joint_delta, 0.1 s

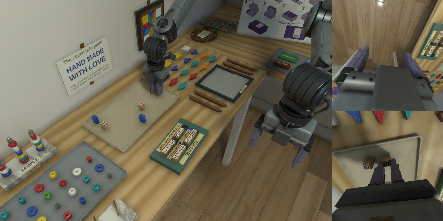R joints -36 1 4 98 -6 -61 1, 166 -271 34, 1 0 -100, -3 100 0, 19. L joints -15 -9 12 115 -35 -100 20, 330 240 216, 0 0 -100, 0 -100 0, 94. Torso joints 772. Base. Camera 778 247 725, -56 -43 -71, -60 80 -1

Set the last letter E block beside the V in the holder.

R498500501503499498500492 B500500500
